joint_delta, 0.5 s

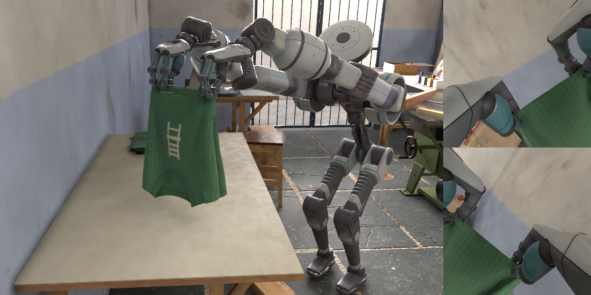R joints 138 11 -58 34 51 -59 13, 1139 -121 433, 41 1 -91, 91 12 41, 2, tips 19 41 154, 31 61 154, 6 65 155. L joints 142 9 -76 36 58 -58 27, 1131 71 428, 40 1 -92, -91 4 -40, 3, tips 22 -43 153, 25 -67 155, 6 -66 154. Torso joints 273. Base. Camera 1993 902 658, -71 -64 -31, -67 74 1

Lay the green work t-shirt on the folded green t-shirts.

R499502501505501499501498t506534487i497479489m500490494 L501501499504498499503497t504469488i504521491m501508495 B500500351
